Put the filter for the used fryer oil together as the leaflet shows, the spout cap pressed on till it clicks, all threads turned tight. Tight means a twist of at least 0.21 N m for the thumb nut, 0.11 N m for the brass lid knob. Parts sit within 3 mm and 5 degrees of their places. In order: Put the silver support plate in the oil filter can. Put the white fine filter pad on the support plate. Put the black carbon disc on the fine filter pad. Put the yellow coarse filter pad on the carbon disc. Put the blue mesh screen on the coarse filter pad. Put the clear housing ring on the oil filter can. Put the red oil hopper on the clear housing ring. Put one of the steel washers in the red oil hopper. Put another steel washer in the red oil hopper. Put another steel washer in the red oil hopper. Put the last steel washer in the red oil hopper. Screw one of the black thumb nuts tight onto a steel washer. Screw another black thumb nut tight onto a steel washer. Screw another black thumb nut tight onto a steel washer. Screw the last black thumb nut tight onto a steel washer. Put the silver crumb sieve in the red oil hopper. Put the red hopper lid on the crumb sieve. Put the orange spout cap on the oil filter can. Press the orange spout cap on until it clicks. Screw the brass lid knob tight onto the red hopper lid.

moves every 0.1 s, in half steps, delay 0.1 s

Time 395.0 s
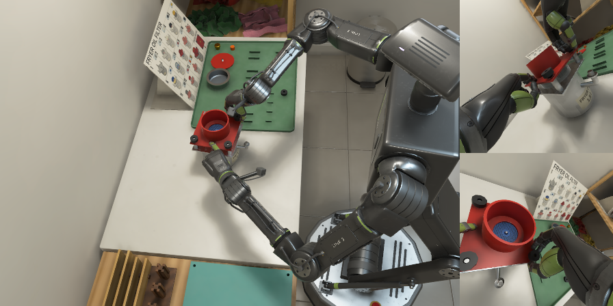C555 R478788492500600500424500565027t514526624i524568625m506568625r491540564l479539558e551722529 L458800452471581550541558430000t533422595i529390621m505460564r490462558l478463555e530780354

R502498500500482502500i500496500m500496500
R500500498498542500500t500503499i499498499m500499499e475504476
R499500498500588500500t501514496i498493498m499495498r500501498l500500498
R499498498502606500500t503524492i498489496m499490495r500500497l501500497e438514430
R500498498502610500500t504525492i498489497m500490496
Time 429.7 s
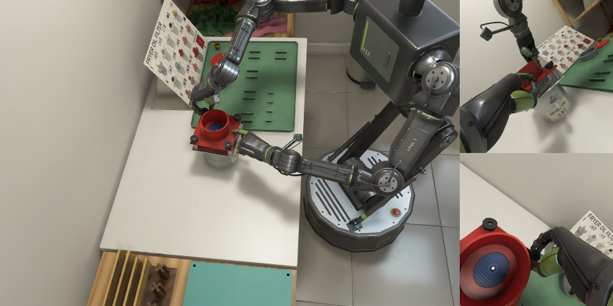C555 R448787499500600500404500527022t514528624i524564625m507566625r490540559l479539553e504725562 L483801466453581535565559452000t533422595i529389621m505460564r490462558l478463555e592778417

R503498505498406500500
R503496505498396500500m500499500 Li498508503
R504496501498404501500t500499500l500500501e511490552 Li499508503
R504498499498416501500m500499500r500500502l500500502 Li499508503e497500505
R502496499498426500500t501504500i500497500m500497500r500500505l500500505
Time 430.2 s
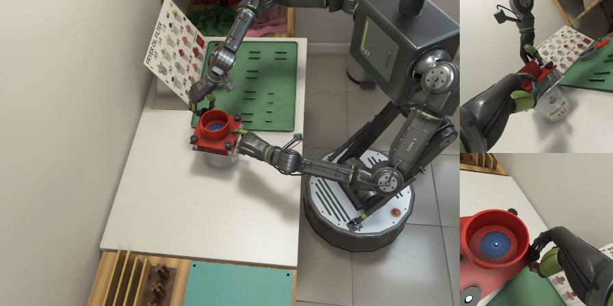C555 R448787500500600501409501459027t514526624i524568625m507568625r490540561l479539554e506723577 L483800467453581535565558452000t533422595i528390621m505460564r490462558l478463555e592778417

R502498500498432500500t501505500i500496500m500496500
R500494500498434501500i500496500m500501500
R500498502500436502500i499500500m500499500
R502498500t500511497i499496499m500495498r500501499l501500499e498508489 Li499508503
R502498499500514500500t500519494i498491497m499490497r500500497l501500497
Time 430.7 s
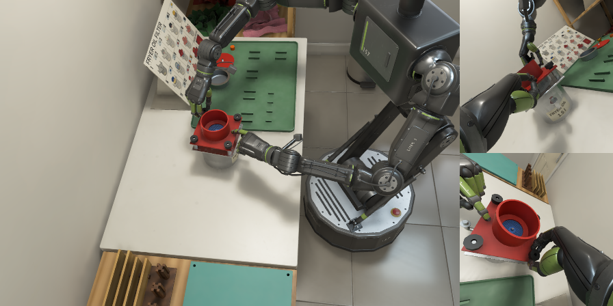C555 R448787500500600500452500412023t516529625i524566626m506567625r490540566l478539559e507727579 L483800467453581535565559452000t533422595i529390621m505460564r490462558l478463555e593778417

R503498497500550500500t500516495i499492498m499492497
R505498497500564500500t500514496r500500497e501486504
R502498499500570500500m500494498r500500497l500500498e500510498
R500498498500574500500t502515496i499492498m500492498l500500498e499532487
R500498498502582500500t502513496i499494498m500494498r499500497l500501498
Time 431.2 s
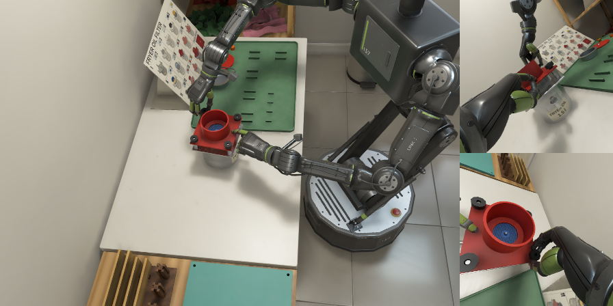C555 R448787500500600500426500433020t514530624i524565625m506566625r491540562l479539556e507724579 L483800466453581535565559452000t533422595i529390622m505460564r490462558l478463555e593778417

R500498498502594500500t502514496m500493498r499500497l500501498
R500498498502604500500t501508498i499496499m500496499r500500499l500500499
R500498498501606502500t500501500i500499500m500499500r501500501l500499501
R500498498501586502500t500498500i500502500m500502500 Li499508502
R502498500502544500500t500497500i500504500m500504500
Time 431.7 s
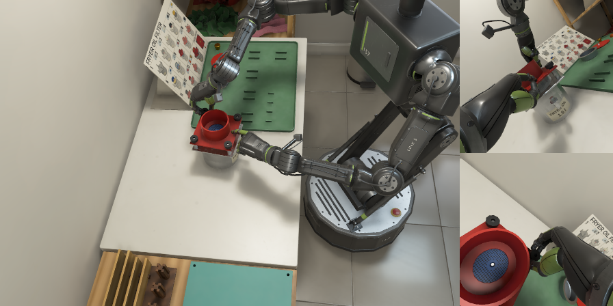C555 R448787500500600500402500522021t513529624i524564625m506566625r491540559l478540554e505729565 L483800466453581535565559452000t533422595i529390622m505460564r490462558l478463555e593778417

R502498500t501498500r500500501
hold
Rm500499500
Rm500499500
Rt501499500r500500501l500500501
